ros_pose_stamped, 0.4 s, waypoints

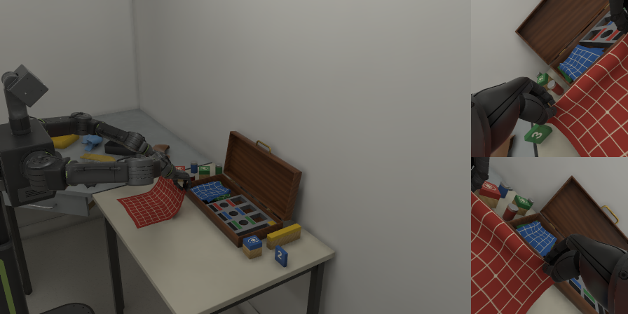R 616 -115 112, 14 2 -99, 99 10 14, 0, tips 14 38 102, 18 49 105, 3 50 104, -10 45 102, -23 47 92. L 616 85 112, 14 -1 -99, -99 10 -14, 0, tips 14 -38 102, 18 -49 105, 3 -49 105, -10 -45 103, -23 -47 92. Base. Camera -117 -1636 1048, 50 76 -42, 84 -54 2
right_pose: {position: {x: 0.6158, y: -0.1151, z: 0.1124}, orientation: {x: 0.671, y: 0.739, z: 0.053, w: 0.046}}
right_gripper: {position: 0.0000}
right_thumb: {thumb_x: 0.0135, thumb_y: 0.0377, thumb_z: 0.1016}
right_index: {index_x: 0.0176, index_y: 0.0489, index_z: 0.1049}
right_middle: {middle_x: 0.0028, middle_y: 0.0500, middle_z: 0.1043}
right_ring: {ring_x: -0.0104, ring_y: 0.0453, ring_z: 0.1022}
right_little: {little_x: -0.0228, little_y: 0.0469, little_z: 0.0921}
left_pose: {position: {x: 0.6158, y: 0.0853, z: 0.1121}, orientation: {x: -0.669, y: 0.740, z: -0.049, w: 0.047}}
left_gripper: {position: 0.0000}
left_thumb: {thumb_x: 0.0140, thumb_y: -0.0379, thumb_z: 0.1018}
left_index: {index_x: 0.0183, index_y: -0.0495, index_z: 0.1046}
left_middle: {middle_x: 0.0031, middle_y: -0.0489, middle_z: 0.1047}
left_ring: {ring_x: -0.0104, ring_y: -0.0453, ring_z: 0.1025}
left_little: {little_x: -0.0229, little_y: -0.0468, little_z: 0.0921}
base: {forward: 0.0000, left: 0.0000, turn_left: 0.000}

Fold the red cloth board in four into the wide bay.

right_pose: {position: {x: 0.5933, y: -0.1152, z: 0.1275}, orientation: {x: 0.657, y: 0.748, z: 0.073, w: 0.063}}
right_thumb: {thumb_x: 0.0148, thumb_y: 0.0459, thumb_z: 0.0980}
right_index: {index_x: 0.0171, index_y: 0.0412, index_z: 0.1020}
right_middle: {middle_x: 0.0031, middle_y: 0.0469, middle_z: 0.1030}
right_ring: {ring_x: -0.0104, ring_y: 0.0458, ring_z: 0.1022}
right_little: {little_x: -0.0227, little_y: 0.0469, little_z: 0.0921}
left_pose: {position: {x: 0.5941, y: 0.0852, z: 0.1274}, orientation: {x: -0.657, y: 0.748, z: -0.072, w: 0.065}}
left_thumb: {thumb_x: 0.0146, thumb_y: -0.0467, thumb_z: 0.0984}
left_index: {index_x: 0.0176, index_y: -0.0416, index_z: 0.1016}
left_middle: {middle_x: 0.0034, middle_y: -0.0455, middle_z: 0.1033}
left_ring: {ring_x: -0.0104, ring_y: -0.0452, ring_z: 0.1025}
base: {forward: 0.0001, left: -0.0001, turn_left: 0.000}
